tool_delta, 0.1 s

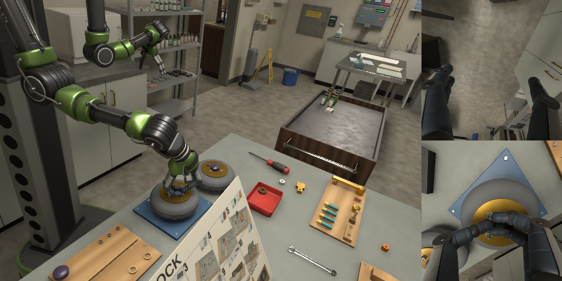R -23 573 642, 0 100 0, -94 0 -34, 0, tips 0 -7 129, 12 9 130, -12 3 128. L -275 454 1492, 7 99 12, -92 1 40, 126, tips 0 75 145, 12 -74 147, -12 -74 147. Base. Camera 648, 6 50 86, 99 -12 0

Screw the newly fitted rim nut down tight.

R502500500500500500501t500496499i500503499m500509501 L500500500 B500500500
